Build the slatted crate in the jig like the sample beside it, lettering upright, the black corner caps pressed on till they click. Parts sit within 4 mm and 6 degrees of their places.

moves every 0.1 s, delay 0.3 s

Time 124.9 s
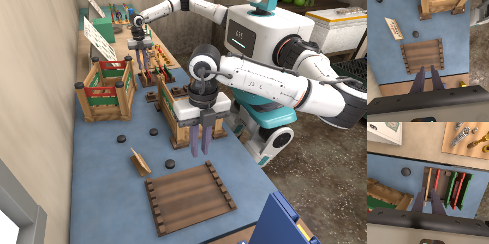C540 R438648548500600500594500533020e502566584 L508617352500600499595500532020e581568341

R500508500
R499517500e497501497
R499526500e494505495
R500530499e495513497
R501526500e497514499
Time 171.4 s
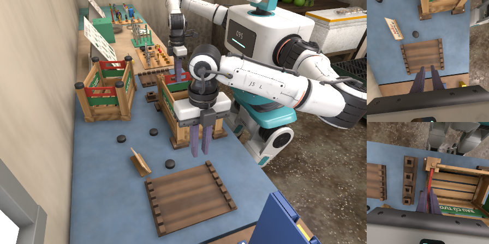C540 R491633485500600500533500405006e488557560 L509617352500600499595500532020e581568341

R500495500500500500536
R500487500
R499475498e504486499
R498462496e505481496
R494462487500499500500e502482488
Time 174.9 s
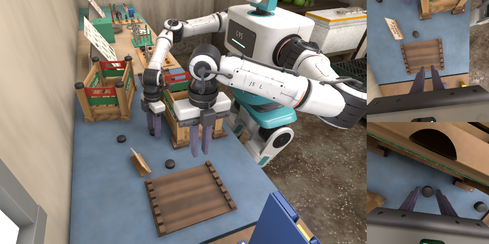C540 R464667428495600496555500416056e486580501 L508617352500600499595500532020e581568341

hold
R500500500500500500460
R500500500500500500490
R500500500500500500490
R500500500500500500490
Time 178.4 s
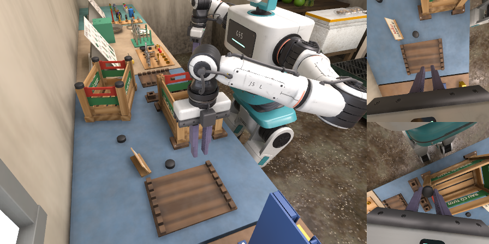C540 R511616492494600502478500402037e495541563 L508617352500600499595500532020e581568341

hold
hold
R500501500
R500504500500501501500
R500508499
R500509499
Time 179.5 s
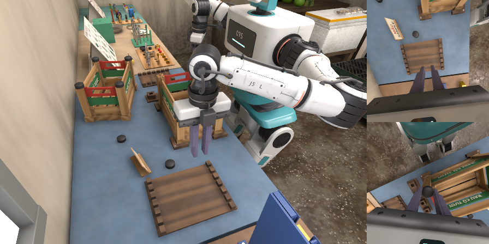C540 R511621492493600502477500403037e494543562 L508617352500600499595500532020e581568341

R500510501
hold
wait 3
R500502500
R500503501500500499519
hold
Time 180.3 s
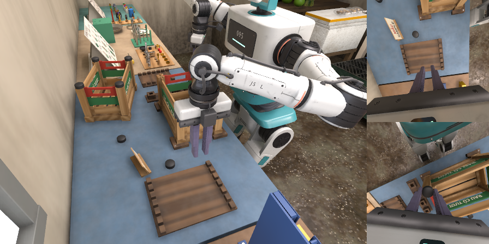C540 R511622491492600502477500403037e494543561 L509617352500600499595500532020e581568341

hold
R500503500
R500499500
R501491500
R499481500
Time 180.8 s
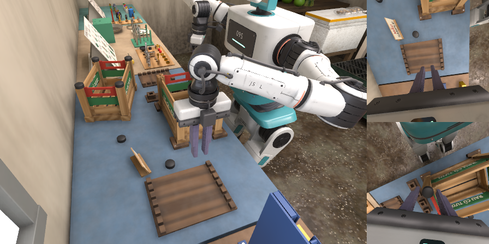C540 R511622492493600502477500403056e494544561 L509617352500600499595500532020e581568341

R494469504500499500500
R489463510
R478472520
R467488529500499500500
R459505536
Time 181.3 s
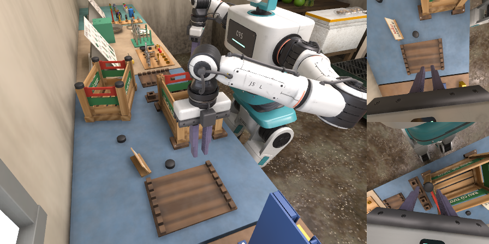C540 R509612493493600501478500402056e496542564 L508617352500600499595500532020e581568341

R454515539501499500500e515529535
R452520540501498500500e516528530
R451521540501498501500e515526525
R450521538501498501500e512521518
R448521536e508517512
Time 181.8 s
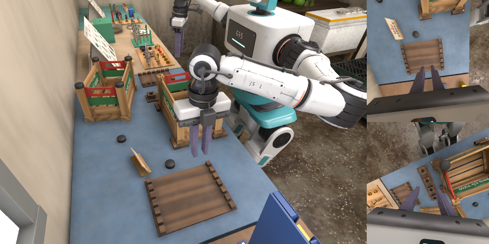C540 R489611511494600501480499402056e503552582 L508617352500600499595500532020e581568341

R446521533501499501500e502512505
R444521531501498501500e497508500
R443521528e491503493
R441521525500498502500
R440521522
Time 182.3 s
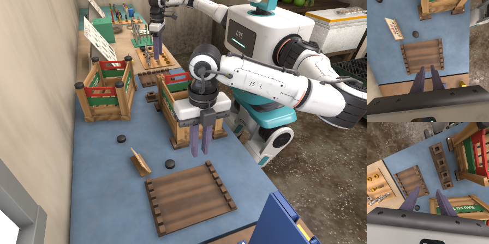C540 R461622530495600501483500402056e509563590 L508617352500600499595500532020e581568341

R440522520501499502500
R440524519501498502500
R443528518
R454537514501499501500
R466545510501499502500
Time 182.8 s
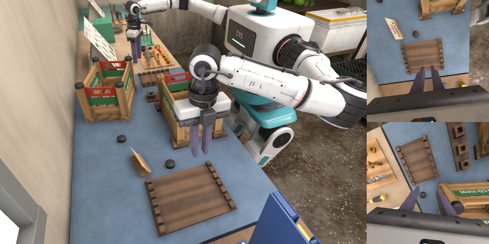C540 R432632543494600500485499401056e500565582 L509617352500600499595500532020e581568341

R480540505
R491530502
R496518499
R498509499
hold
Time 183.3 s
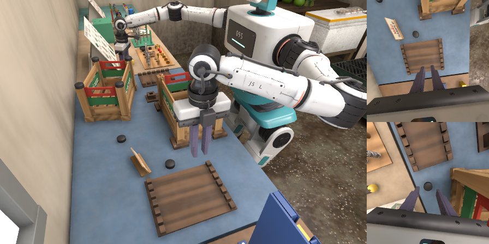C540 R411653550494600501487500401056e488574566 L508617352500600499595500532020e581568341

R500501500
hold
hold
R499505500
R499511500
R500517499
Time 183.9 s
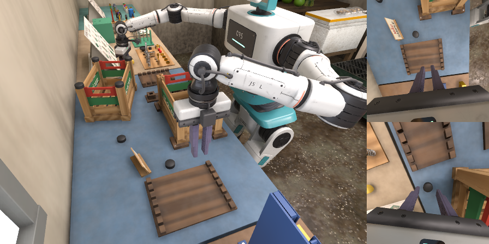C540 R410657550493600501487500401056e487577565 L508617352500600499595500532020e581568341

R500520499
R500517500
R499512500
R499506500500500500500
hold
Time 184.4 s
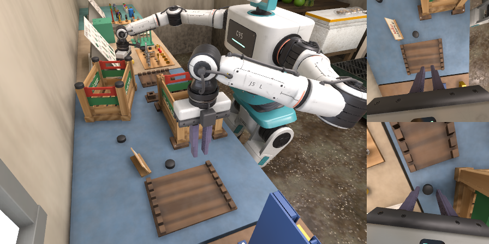C540 R410664550493600501487500401056e487580564 L508617352500600499595500532020e581568341

hold
R501500500500500500460
R500500500500500500460
R500500500500500500460
R500500500
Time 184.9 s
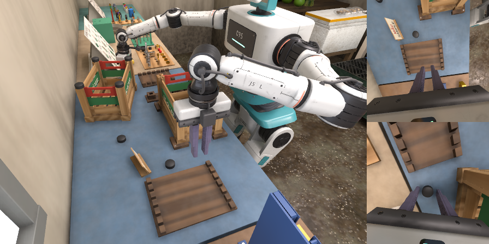C540 R410667550493600501487500401056e486582563 L508617352500600499595500532020e581568341

R500500500500500500460
R500500500500500500490
R500500500500500500490
R500500500500500500490
hold
hold
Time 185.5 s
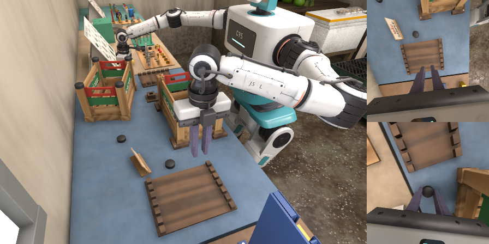C540 R410667550493600501487500401036e486582563 L508617352500600499595500532020e581568341

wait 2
R500491500
R501479500
R503462500
R507449499e506472513
R518445496500500499500
R531449493
R545462490
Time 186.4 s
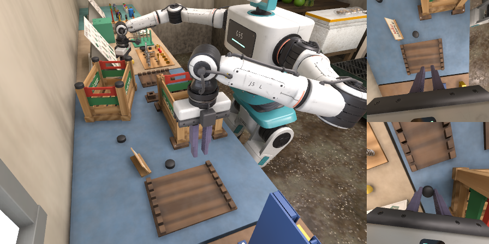C540 R411655550492600501487500401036e488577566 L508617352500600499595500532020e581568341

R554475486
R556482476
R553483465
R546483456
R540483449e494487491
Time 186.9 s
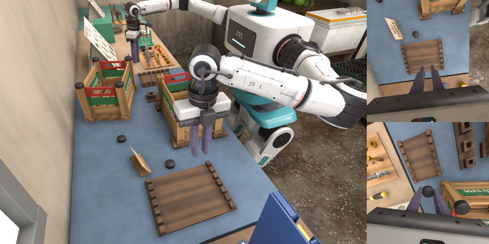C540 R433633544492600501487500401036e500566582 L509617352500600499595500532020e581568341

R533483444
R528483441
R525484439
R524484439e480480462
R524484440
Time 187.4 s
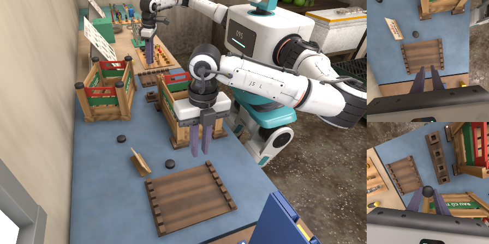C540 R455623518493600501487501401036e501561582 L509617352500600499595500532020e581568341

R522484442
R518489452
R513495465
R508502480
R503508492
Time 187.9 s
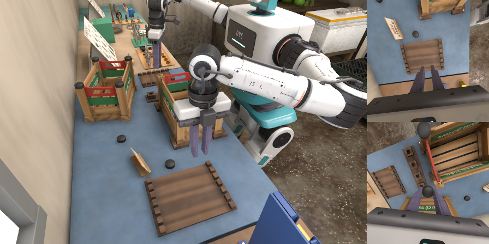C540 R468615485493600502487501401036e490550560 L509617352500600499595500532020e581568341

R500508499
R499504501
R500502500
R500501500
hold
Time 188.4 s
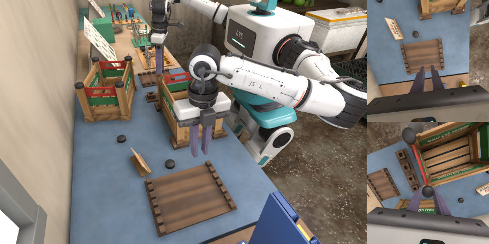C540 R471616478494600501487500401036e487550551 L508617352500600499595500532020e581568341

hold
R500501500
R500504500
R500507500500500501500
R500510500
R500511500
R500512500
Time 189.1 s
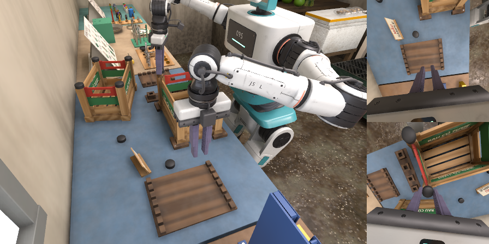C540 R471618478493600501487500401036e487550551 L509617352500600499595500532020e581568341

R500511500
R500511501
R500512501
R500513501
hold
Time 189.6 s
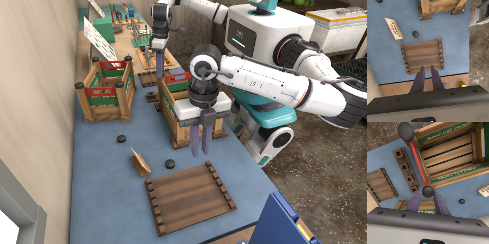C540 R471622478492600500487499401036e486552552 L509617352500600499595500532020e581568341

hold
R500513501
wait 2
R500506501
R500501501500500499520
R500500500
hold
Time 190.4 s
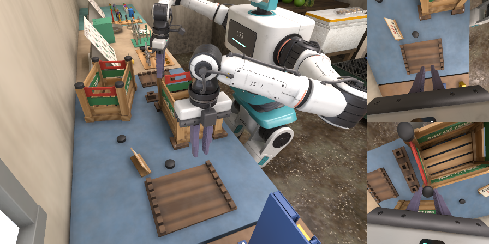C540 R471622478492600501487500401036e486552551 L509617352500600499595500532020e581568341

R500500500
hold
hold
R500498500 L499501501500500500536
R500492500 L496504505
